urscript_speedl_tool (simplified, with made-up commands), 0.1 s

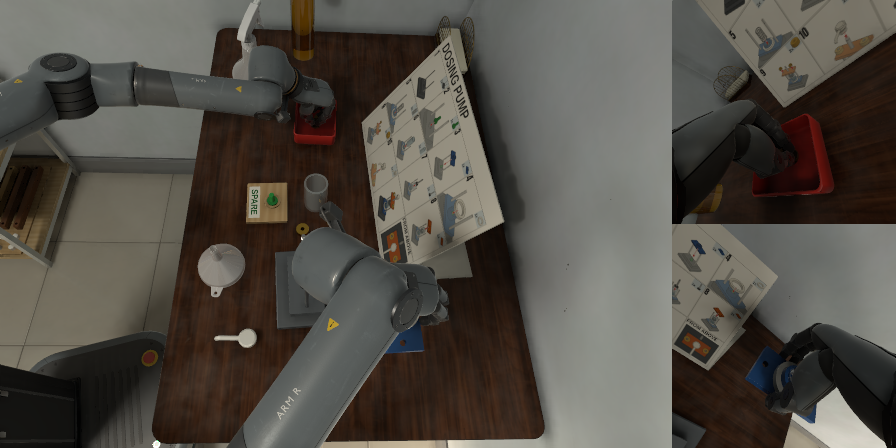R 126 609 183, 1 100 -1, 100 -1 9, 53, tips 17 12 124, 27 81 125, 6 81 124, -16 81 121. L -5 805 687, -4 99 13, -94 0 -33, 0, tips 17 -38 123, 24 -51 123, 6 -58 125, -13 -50 121. Camera 844, 5 89 45, 100 -5 0

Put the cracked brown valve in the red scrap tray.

right: speedl(in_tool([0.000, 0.000, 0.000, 0.00, 0.00, 0.00]), a=5)
right: rq_move(155)
right: set_thumb([0.000, 0.000, 0.000])
right: set_index([0.000, 0.000, 0.000])
right: set_middle([0.000, 0.000, 0.000])
right: set_ring([0.000, 0.000, 0.000])
left: speedl(in_tool([0.000, 0.000, 0.000, 0.00, 0.00, 0.00]), a=5)
left: rq_move(249)
left: set_thumb([0.000, 0.000, 0.000])
left: set_index([0.000, -0.009, 0.002])
left: set_middle([0.000, 0.000, 0.000])
left: set_ring([0.000, -0.010, 0.000])
